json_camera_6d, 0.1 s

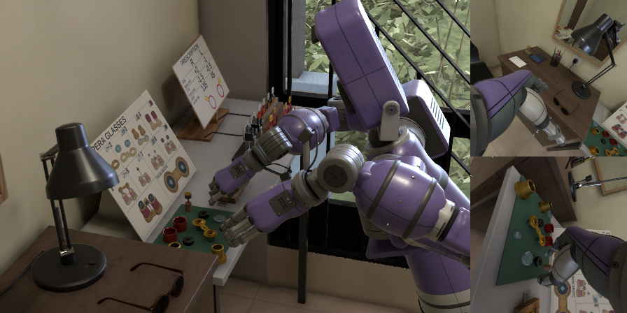R -37 112 2101, -34 51 79, -78 32 -53, 30, tips 15 16 125, 16 77 125, 6 44 74, -10 40 66. L 30 108 1452, -28 27 92, 80 -46 38, 96, tips 15 12 123, 21 -106 124, 4 -106 125, -13 -107 122. Base. Camera 1169, -2 -88 -48
{"right": {"position": [-0.037, 0.112, 2.101], "rotation": [0.524, 0.801, -0.289, -0.783, 0.319, -0.534], "gripper": 0.030, "thumb": [0.015, 0.016, 0.125], "index": [0.016, 0.077, 0.125], "middle": [0.006, 0.044, 0.074], "ring": [-0.010, 0.040, 0.066]}, "left": {"position": [0.030, 0.108, 1.452], "rotation": [-0.526, -0.846, 0.085, 0.801, -0.460, 0.382], "gripper": 0.096, "thumb": [0.015, 0.012, 0.123], "index": [0.021, -0.106, 0.124], "middle": [0.004, -0.106, 0.125], "ring": [-0.013, -0.107, 0.122]}, "base": [0.000, 0.000, 0.000]}

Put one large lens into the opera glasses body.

{"right": {"position": [-0.043, 0.133, 2.106], "rotation": [0.588, 0.779, -0.219, -0.701, 0.356, -0.618], "gripper": 0.027, "thumb": [0.014, 0.018, 0.125], "index": [0.016, 0.075, 0.125], "middle": [0.006, 0.043, 0.074], "ring": [-0.010, 0.040, 0.067]}, "left": {"position": [0.030, 0.108, 1.452], "rotation": [-0.526, -0.846, 0.085, 0.801, -0.460, 0.382], "gripper": 0.096, "thumb": [0.015, 0.012, 0.123], "index": [0.021, -0.106, 0.124], "middle": [0.004, -0.106, 0.125], "ring": [-0.013, -0.107, 0.122]}, "base": [0.000, 0.000, 0.000]}
